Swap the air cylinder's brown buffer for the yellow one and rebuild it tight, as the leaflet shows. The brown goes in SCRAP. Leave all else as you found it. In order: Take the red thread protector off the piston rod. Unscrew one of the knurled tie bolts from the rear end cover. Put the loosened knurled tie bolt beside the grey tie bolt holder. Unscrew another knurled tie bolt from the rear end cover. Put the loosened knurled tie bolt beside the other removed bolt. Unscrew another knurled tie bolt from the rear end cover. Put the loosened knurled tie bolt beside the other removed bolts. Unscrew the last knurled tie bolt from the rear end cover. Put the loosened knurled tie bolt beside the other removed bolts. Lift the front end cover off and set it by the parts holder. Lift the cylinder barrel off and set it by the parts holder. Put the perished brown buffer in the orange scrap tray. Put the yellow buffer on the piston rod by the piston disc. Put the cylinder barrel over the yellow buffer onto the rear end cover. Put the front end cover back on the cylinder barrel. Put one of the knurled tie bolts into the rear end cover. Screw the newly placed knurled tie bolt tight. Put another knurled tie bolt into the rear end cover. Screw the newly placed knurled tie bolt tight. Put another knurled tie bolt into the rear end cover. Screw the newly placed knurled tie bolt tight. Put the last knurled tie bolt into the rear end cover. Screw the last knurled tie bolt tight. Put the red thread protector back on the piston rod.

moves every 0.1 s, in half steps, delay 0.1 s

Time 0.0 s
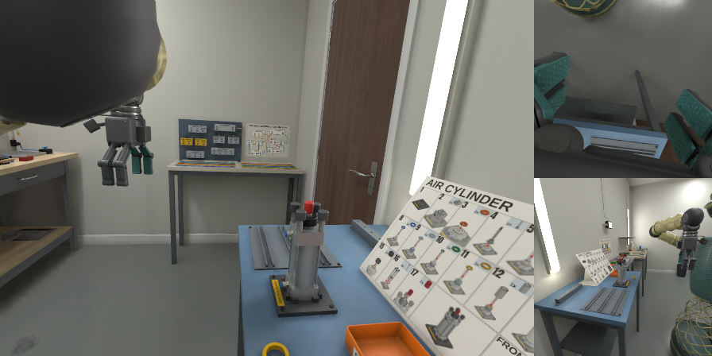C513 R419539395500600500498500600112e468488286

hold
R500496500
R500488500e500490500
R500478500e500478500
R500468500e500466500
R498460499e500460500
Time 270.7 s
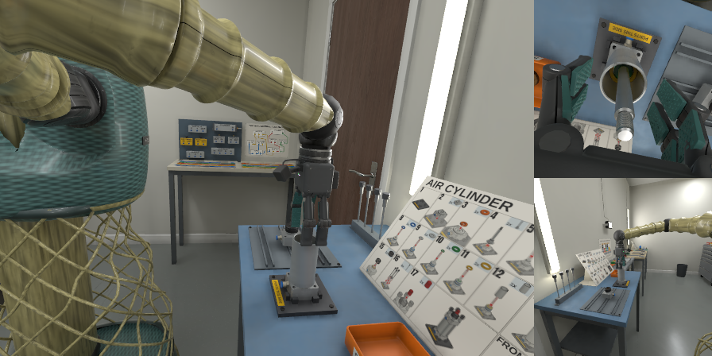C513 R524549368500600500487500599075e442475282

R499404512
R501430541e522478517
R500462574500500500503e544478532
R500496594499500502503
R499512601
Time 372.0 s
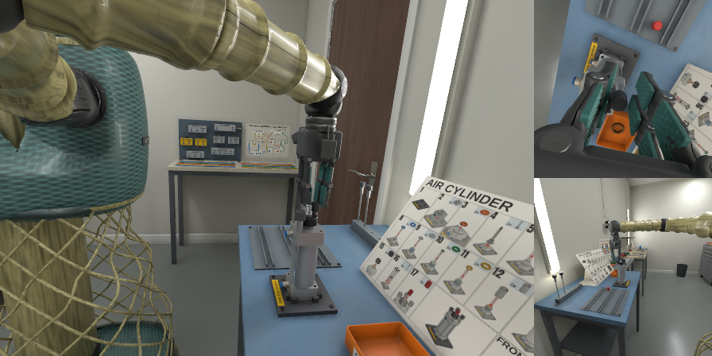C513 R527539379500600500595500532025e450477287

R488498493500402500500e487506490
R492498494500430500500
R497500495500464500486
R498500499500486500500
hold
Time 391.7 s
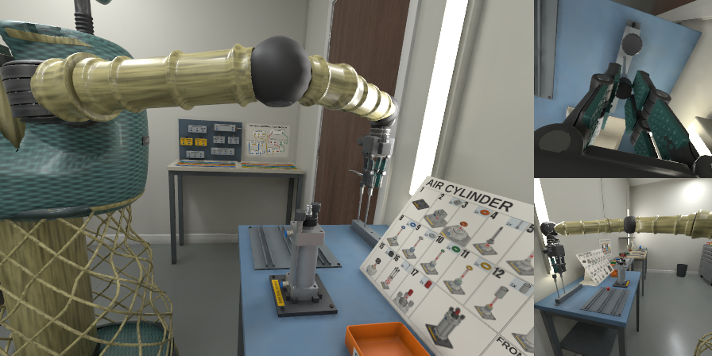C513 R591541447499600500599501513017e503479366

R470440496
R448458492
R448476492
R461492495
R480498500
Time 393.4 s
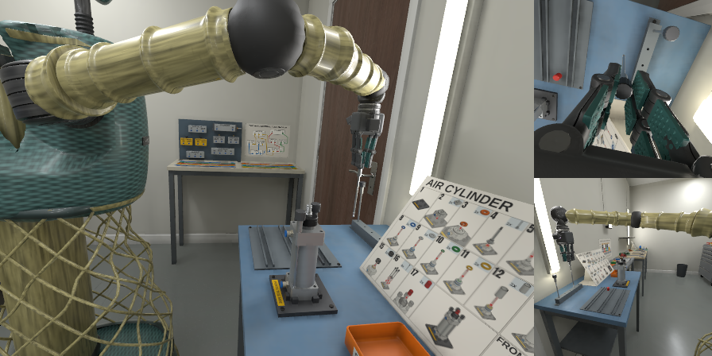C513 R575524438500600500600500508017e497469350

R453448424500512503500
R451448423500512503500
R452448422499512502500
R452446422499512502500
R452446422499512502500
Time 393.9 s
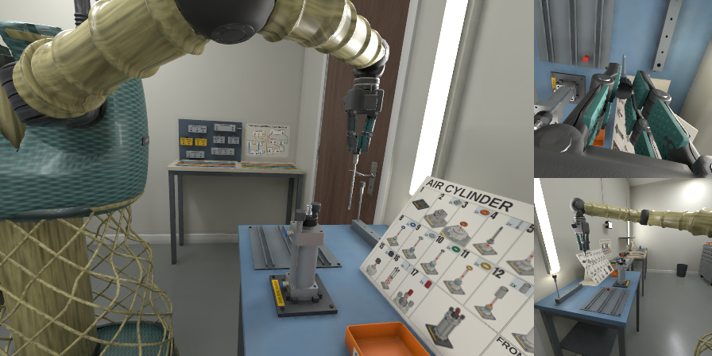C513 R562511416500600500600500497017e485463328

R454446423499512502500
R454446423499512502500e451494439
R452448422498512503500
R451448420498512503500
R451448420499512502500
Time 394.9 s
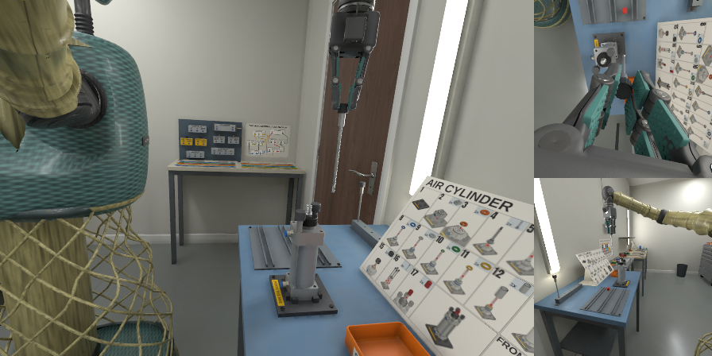C513 R534488370499600500597501478017e451462291

R470524454e463532466
R490536484
R500530500
R500514503
R499504502
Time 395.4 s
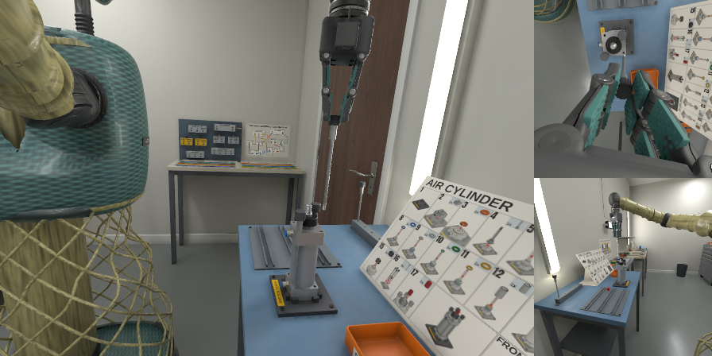C513 R530494364498600499597501478017e446467286

R497502500
R499502502
hold
hold
hold
R499516502
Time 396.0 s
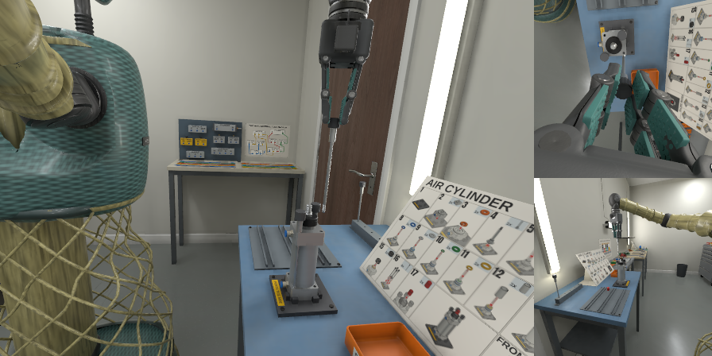C513 R530495364499600499597501478017e445467286

R500534500
R498536499
R497530500
R499524502
R500518503
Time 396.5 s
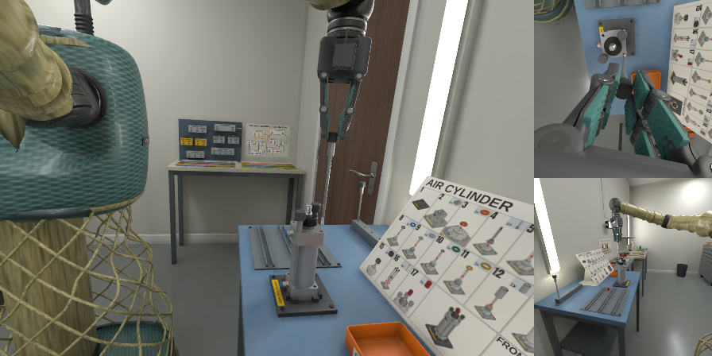C513 R530502363499600499597501478017e445470285

R500514503
R499512502
hold
hold
hold
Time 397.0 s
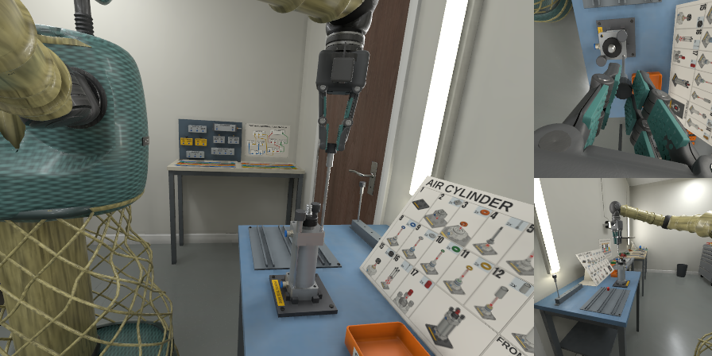C513 R530506363499600499597501478017e444471284

hold
R499516502
R499536502
R499558502
R499574502
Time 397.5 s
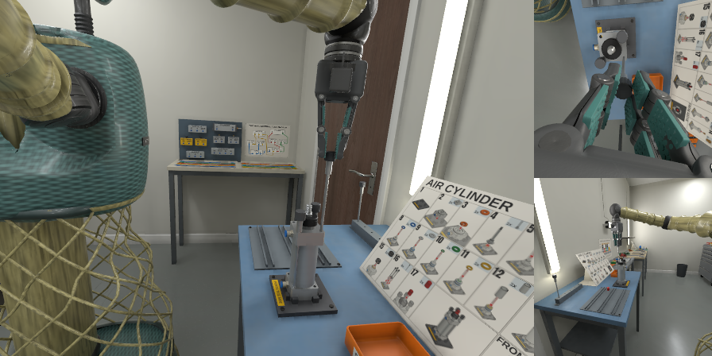C513 R530512363499600499597501478017e444472284

R497584500
R497584500e495532491
R499568502
R499550502
R499532502
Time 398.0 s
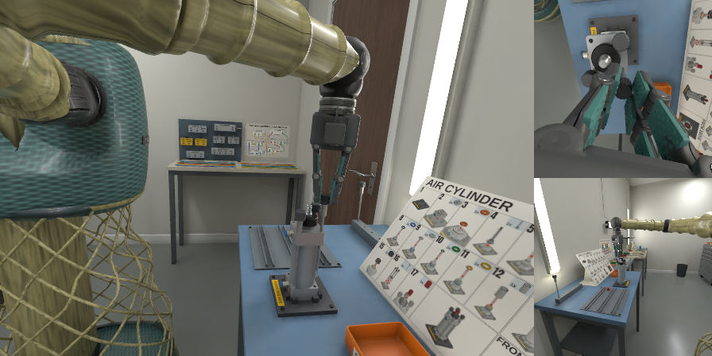C513 R530533363499600499597501478017e443478282

R499520502
R499514502
R499512502
R499512502
R499510502
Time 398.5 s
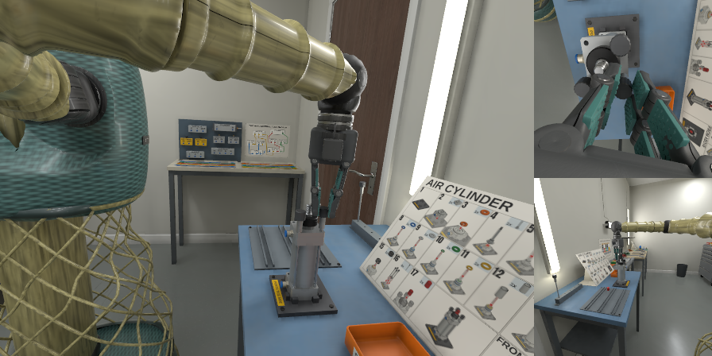C513 R530539363499600499597501478017e443480282

hold
R502506501
hold
hold
R499502502501542498500
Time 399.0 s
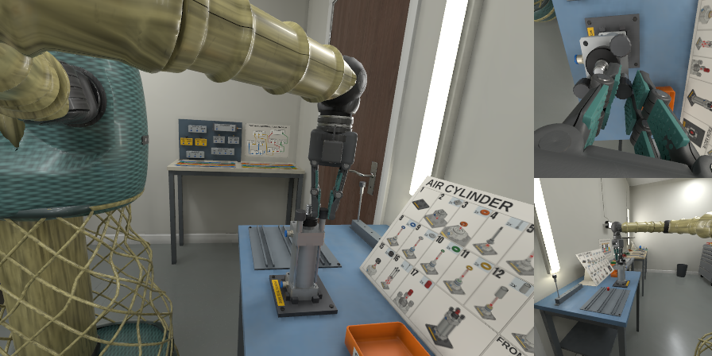C513 R530539363499600499597501478017e443480282

R498500499501586496500
R498500499500600497500
R498500499500600497500e495506496
R500500500498574499500
R500500500500540500510
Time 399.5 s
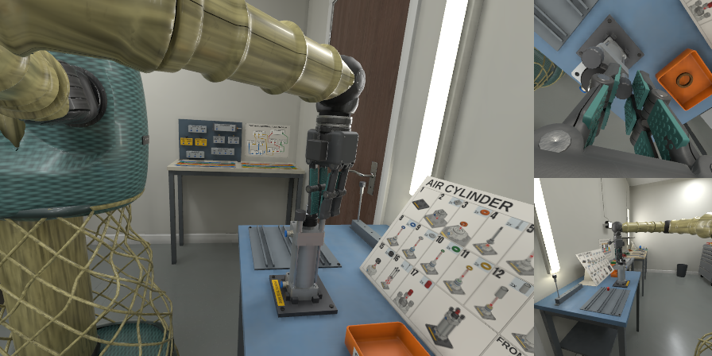C513 R530539363500600500555500417017e442480281

R500500500500516500509
hold
hold
hold
R503498505498490499500
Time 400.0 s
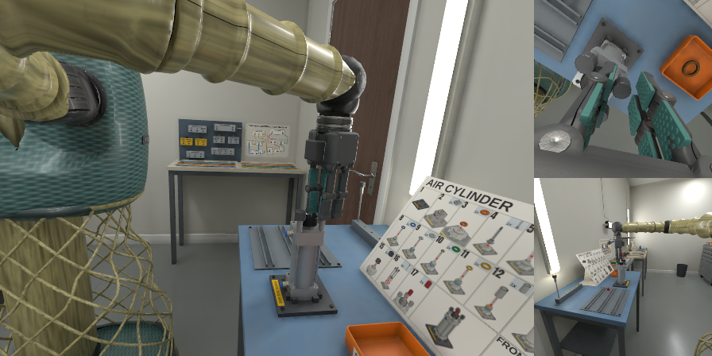C513 R530539363500600500545500411026e442480281

R509496507500476500500
R514496514500468500500
R515498517500470500500
R510498513500480500500
R504498508500490500486
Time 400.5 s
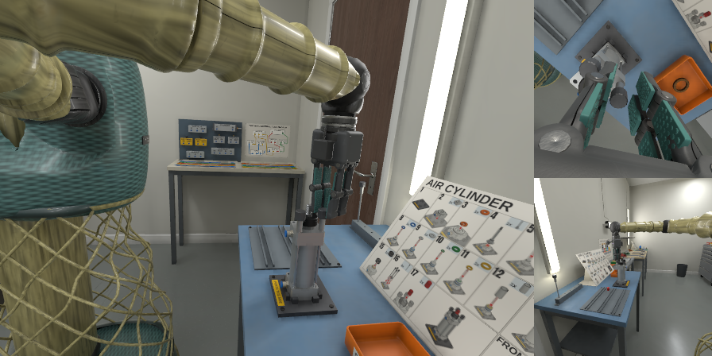C513 R533539366500600500565500424026e446479284

hold
hold
hold
R500498500500502500500
R502498494500536500500
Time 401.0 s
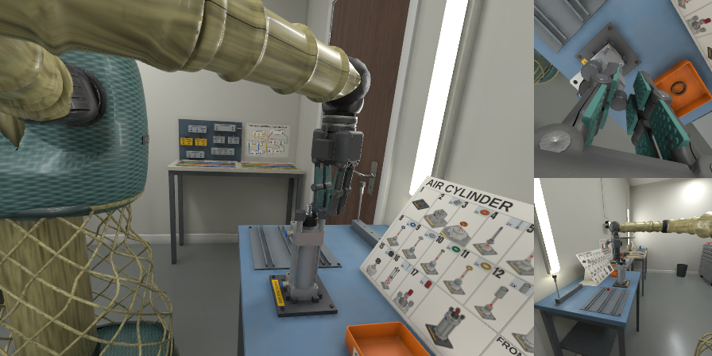C513 R533539366500600500566500425020e446479284

R506498489500580500490
R504498485500600500500
R501498486498602499500e492502497
R498498486498602499500e492504497
R496498486498602499500e491508493
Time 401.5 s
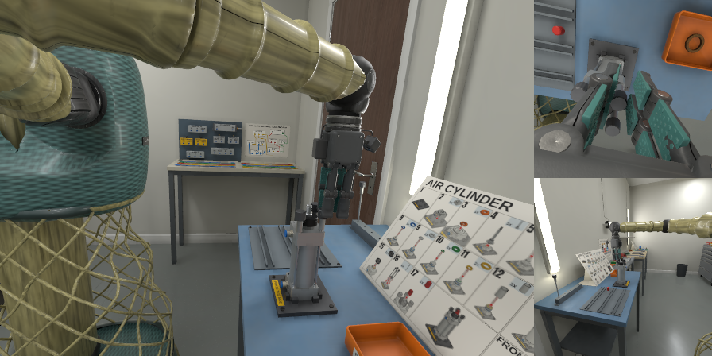C513 R534539363500600500493500400019e445479283

R494498485500602500500
R490498487500602500500
R487498490499600502500
R486498492499602502500
R485498493500602500500
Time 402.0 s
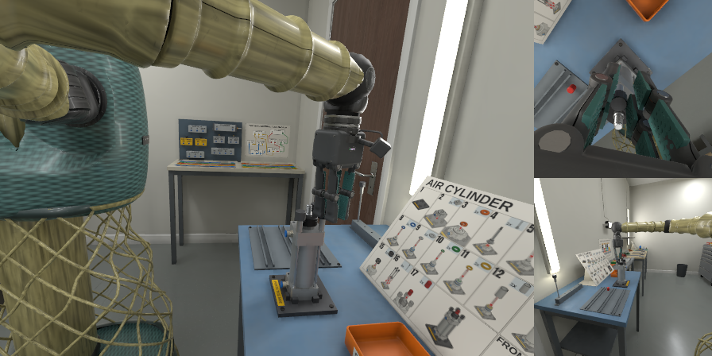C513 R532539359500600500414500449019e442479281

R484498498500600500500e489504494
R484498500499598502500e492504497
R485498503499592502500e492500497
R488498503500566500500e494500498
R493498502500536500510e498500499
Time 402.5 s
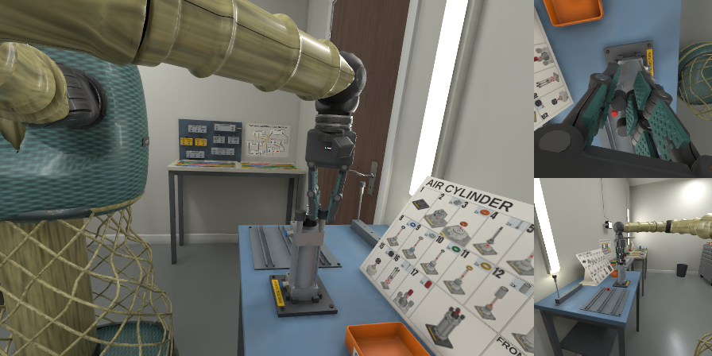C513 R528539359500600500407500536019e439480279

R497498500499516502506
hold
hold
hold
hold
